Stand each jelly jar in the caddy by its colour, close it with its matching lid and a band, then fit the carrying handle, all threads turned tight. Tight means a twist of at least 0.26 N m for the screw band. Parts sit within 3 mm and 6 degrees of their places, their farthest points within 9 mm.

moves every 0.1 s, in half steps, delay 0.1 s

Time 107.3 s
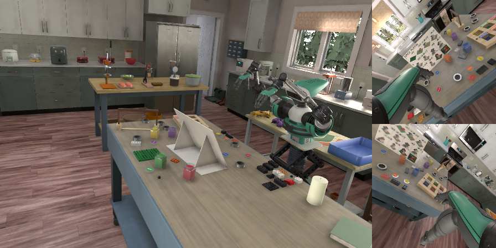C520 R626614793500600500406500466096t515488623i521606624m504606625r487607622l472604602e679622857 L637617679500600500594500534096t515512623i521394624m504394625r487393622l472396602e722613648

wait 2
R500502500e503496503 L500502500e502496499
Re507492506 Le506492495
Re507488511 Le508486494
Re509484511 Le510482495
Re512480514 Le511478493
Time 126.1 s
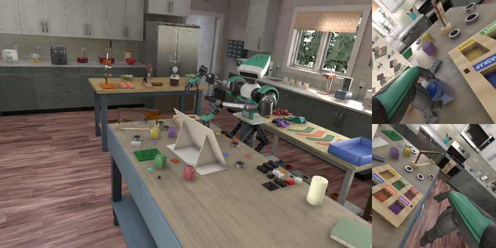C520 R524635823500600500410500457096t515488623i523606624m506606625r490540566l479539560e572618909 L545679716500600500592500539050t516485625i524420625m506420625r490460559l479460553e646623689

L496442534500504500500t502469492i498516498m500516496l500499498e488470505
L495434559500506500500t502472493i499515498m500515497e477470510
L493434578499506501500t502474494i499513498m500513497r499499499e462474518
L490442583499506501500t501476495i499512498l500499499e460478521
L489462592500506500500t501477495m499512497r500499499e454476526
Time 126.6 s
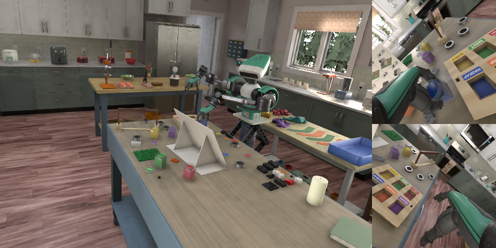C520 R524635823500600500410500457096t515488623i523606624m506606625r490540566l479539560e572619909 L544666728499600500594501535050t515485624i524420625m507420625r490459557l479459551e642618691

L491484596499508499500r500498499
L491502596t502476495m499513497
L491512587500506500500t502470493i499515498m500515496
L493518563t503467491i499517497m500517495
L497522538t502466491
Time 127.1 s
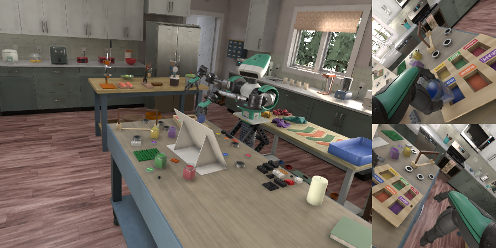C520 R524635823500600500410500457096t515488623i523606624m506606625r490540566l479539560e573618909 L541664752500600499595501530050t516485624i524420625m506420625r490457556l478458551e629615699

L501516516
L501504504
Lt502468492m499516496
Lt502469493i499515498
Lt502471493i499514498m499515496
L500502500t502472494m500514497
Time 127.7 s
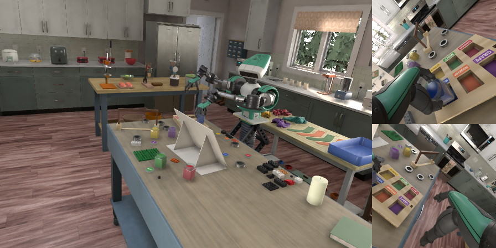C520 R524635823500600500410500457096t515488623i523606624m506606625r490540566l479539560e573618909 L541667755500600500595501530050t515485624i524420625m506420625r490457556l478458551e626616701

L499506501t502473494
L500508503499500499500i499513498
L500508503
L501510501
L500510500e497496503
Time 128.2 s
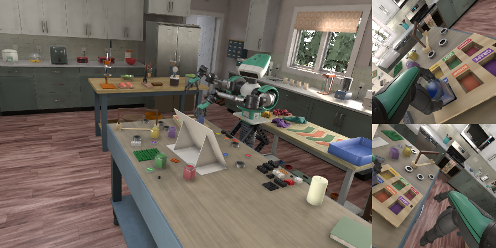C520 R524635823500600500410500457096t515488623i523606624m506606625r490540566l479539560e573618909 L541669755500600499595500530050t515485624i524420625m507420625r490457556l478458551e625617701

L500508500
L500506500499500501500
L501508501
L503508500
L501508499
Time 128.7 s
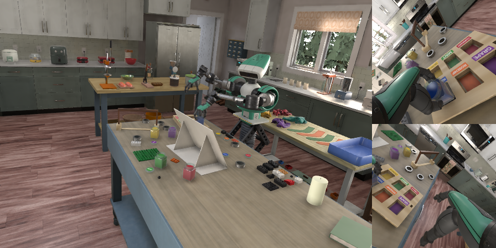C520 R524635823500600500410500457096t515488623i523606624m506606625r490540566l479539560e573618909 L541672755500600498595501530050t515485624i524420625m507420625r490457556l478458551e625618702

L500508500
L500510500
L501510501
L501508499
L500508500
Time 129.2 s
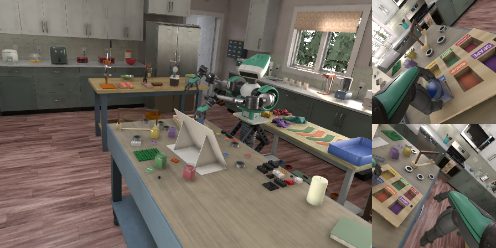C520 R524635823500600500410500457096t515488623i523606624m506606625r490540566l479539560e573618909 L541675755500600498595501530050t515485624i524420625m507420625r490457556l478458551e624619702

L500508500
L501508501
hold
L503502500
Lt503471493i499514498m499515496
hold
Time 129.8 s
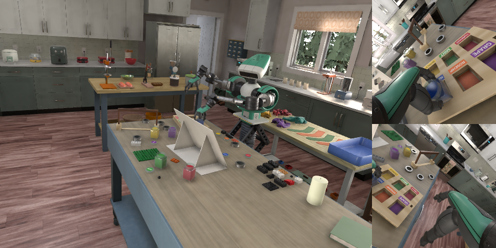C520 R524635823500600500410500457096t515488623i523606624m506606625r490540566l479539560e573618909 L541677755500600498595501530050t515485624i524420625m507420625r490457556l478458551e624620702

L501504499t502477496i499511499m499512498
L500502500t500492500i500504500m500504500
L500500500500498500500t500501500i500499500m500499500
Lt500501500i500499500
Lt500502500i500498500m500498500
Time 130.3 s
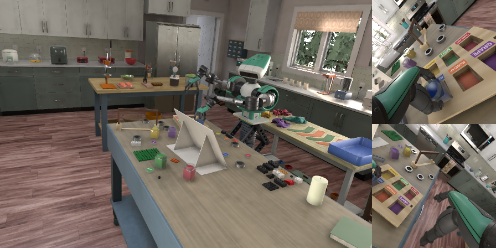C520 R524635823500600500410500457096t515488623i523606624m506606625r490540566l479539560e573618909 L541677755500600498595501531053t516487625i524418625m506419626r490457556l478458551e624620702

Lt500502500i500498500m500498500
Lt500506500i500495500m500494500r500501501l500501501
Li500495500r500501502
Li500498500m500498500r500502506l501502505
Lt499501500r500501504l501501504
Lr500501507
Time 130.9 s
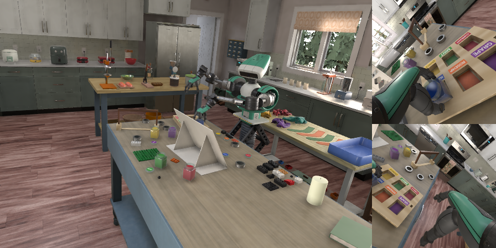C520 R524635823500600500410500457096t515488623i523606624m506606625r490540566l479539560e573618909 L541677755500600498595501531065t516493624i524413625m506413626r490459560l478460554e624620702

L501494499l501502503
L501478499r500501503l501501503
L500458500t500503500i500496500m500496500r500500502
L500444500t500505500i500495500m500495500
L502440490500496500500t500504500l500500501
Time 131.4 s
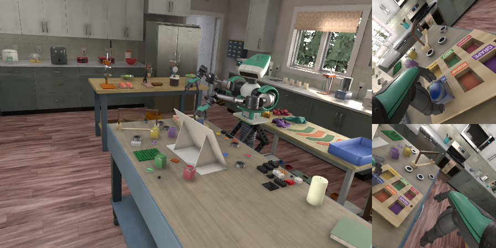C520 R524635823500600500410500457096t515488623i523606624m506606625r490540566l479539560e573618909 L541672755500600498595501531068t515495625i524412626m506412626r490460566l479461558e625619701

L508450452501490499500l500500501e526476481
L510464414501482499500e541482470
Re500502500 L514478392500480500500e554492464
L514482386500478500500e555498465
L516482385500478500500e552496471
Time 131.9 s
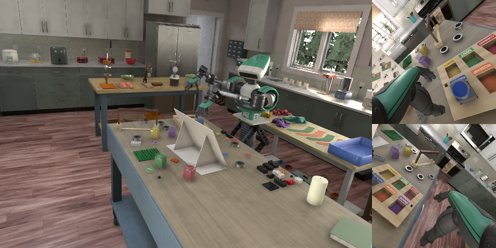C520 R524634823500600500410500457096t515488623i523606624m506606625r490540566l479539560e572618909 L543661735500600499590501544074t515498625i524409625m506409626r490460566l479461559e635614695

L517494386501478499500e549504474
L516494387500478500500e549502476
L514496386500480500500
L514498386500480500500
L514502386500478500500
